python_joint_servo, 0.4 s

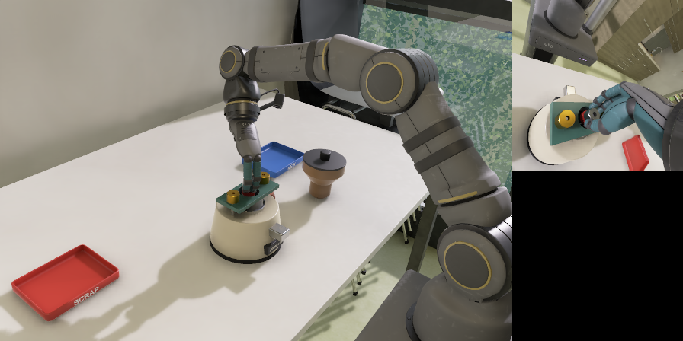R joints 17 40 13 68 15 102 -140, 470 -7 875, 0 0 -100, -71 71 0, 16, tips 13 24 105, 20 53 105, 5 52 106. Torso joints 422. Base. Camera 27 594 1334, 50 -70 -50, -79 -61 6
arm.servo_j([0.291, 0.701, 0.235, 1.180, 0.259, 1.773, -2.437])
arm.gripper.move(0.016)
arm.move_thumb(0.013, 0.024, 0.105)
arm.move_index(0.020, 0.053, 0.105)
arm.move_middle(0.005, 0.052, 0.106)
torso.move(0.422)
base.move(0.000, 0.000, 0.000)

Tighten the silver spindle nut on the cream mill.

arm.servo_j([0.394, 0.374, 0.147, 1.671, 0.629, 1.223, -1.891])
arm.gripper.move(0.001)
arm.move_thumb(0.014, 0.040, 0.100)
arm.move_index(0.018, 0.046, 0.103)
arm.move_middle(0.005, 0.046, 0.103)
